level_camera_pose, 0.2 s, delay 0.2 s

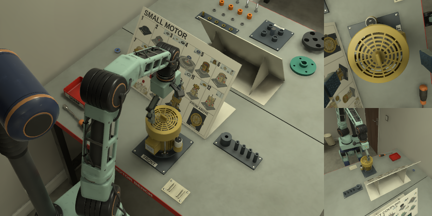R 21 1199 942, 0 100 0, -64 0 -77, 138. Base. Camera 1458, 1 78 62, 100 -1 0
R505800485500600500436500423138 B500500500

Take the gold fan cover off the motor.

R505803486500600500437500423098
